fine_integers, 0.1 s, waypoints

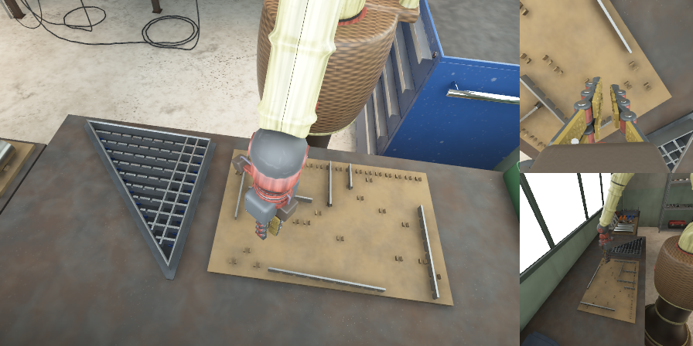R 576 -18 87, -1 -1 -100, 88 -47 0, 12. Camera 856 15 714, -55 -11 -83, -26 97 4
57606,-1805,8733,26911,16184,-162,1199

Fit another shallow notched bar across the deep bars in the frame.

60491,6762,8553,23316,21042,-69,1200
